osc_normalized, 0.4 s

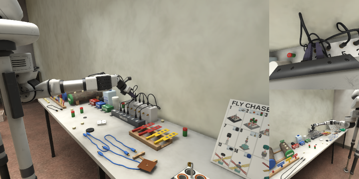R 973 -96 144, 69 -21 -70, -29 -96 -1, 13. Base. Camera -138 -900 504, 80 56 -22, 57 -82 -4

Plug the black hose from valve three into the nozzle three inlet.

[-0.048, 0.017, 0.004, 0.000, 0.000, 0.000, 1.00, 0.000, 0.000, 0.000]
